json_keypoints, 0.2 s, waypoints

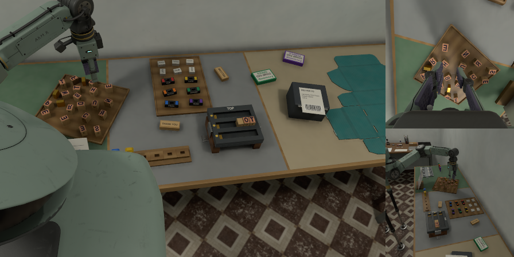R 761 -2 120, 0 -1 -100, -95 -31 0, 30. Base. Camera -33 -188 865, 59 -12 -80, -11 -99 7
{"arm": {"points": [761.4, -1.2, 239.6, 785.0, 6.1, 119.5, 737.1, -9.8, 119.7]}, "base": [0.0, 0.0, 0.000]}

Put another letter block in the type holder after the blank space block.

{"arm": {"points": [787.3, 60.0, 237.9, 810.9, 68.5, 117.9, 763.5, 51.0, 118.0]}}
